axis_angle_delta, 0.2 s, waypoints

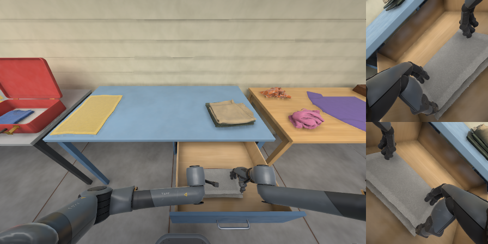R 396 -302 710, -26 -4 -97, 95 17 -26, 64, tips 17 6 124, 27 87 125, 6 87 125, -16 87 121. L 399 -80 707, -24 3 -97, -95 17 25, 64, tips 17 -6 124, 27 -87 125, 6 -87 125, -16 -87 121. Base. Head 0 43. Camera 133 0 1418, 73 0 -68, 0 -100 0

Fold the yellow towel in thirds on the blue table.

right position: -0.1 0.0 0.1; rotation: -0.81 0.58 -0.07 0.6; thumb: 0.0 0.0 0.0; index: 0.0 0.0 0.0; middle: 0.0 0.0 0.0; ring: -0.1 0.0 0.0
left position: -0.1 0.1 0.1; rotation: 0.22 0.97 -0.05 0.6; gripper: 6.4; thumb: 0.0 0.0 0.0; index: 0.0 0.0 0.0; middle: 0.0 0.0 -0.1; ring: 0.0 -0.1 0.0
base: 0.0 0.0 0.0
